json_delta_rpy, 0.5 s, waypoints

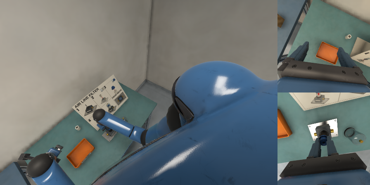R 437 -39 969, 0 0 -100, 23 -97 0, 23. L 442 282 1086, 44 23 -87, 47 -88 0, 94. Base. Camera 87 -49 1763, 46 -39 -80, -65 -76 0

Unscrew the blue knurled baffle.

{"right": {"position": {"x": 0.2, "y": 1.1, "z": 0.3}, "rotation": {"roll": 0.0, "pitch": 0.0, "yaw": 0.5}, "grip": 0.36}, "left": {"position": {"x": -0.6, "y": 0.2, "z": 0.0}}, "base": {"forward": 0.3, "left": -0.1, "turn_left": 0.0}}
